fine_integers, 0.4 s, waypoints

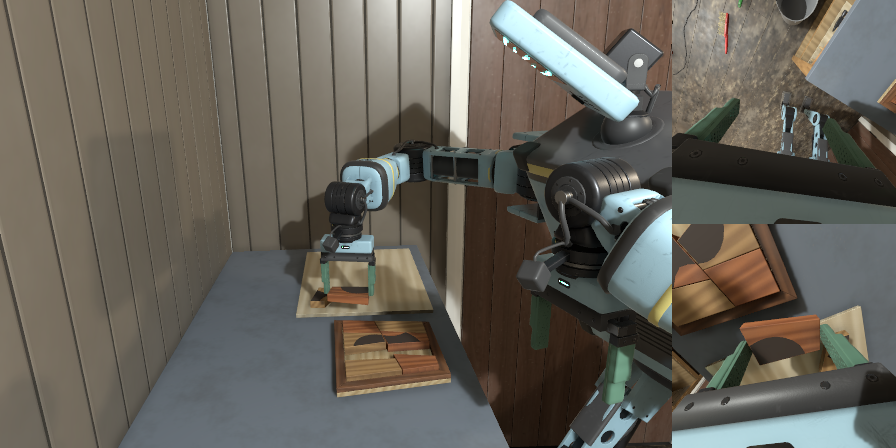R 471 -356 81, 0 0 -100, 88 -47 0, 89. L 374 217 204, 0 0 -100, 0 -100 0, 110. Base. Camera 784 650 545, -26 -92 -28, -96 29 -4
47130,-35554,8089,26864,16208,-33,8950,37402,21687,20357,31393,37,0,11000,0,0,0

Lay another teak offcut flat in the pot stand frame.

48949,-21595,8099,24547,19612,-46,7952,37386,21706,20372,31383,38,5,11000,-9,-18,-1
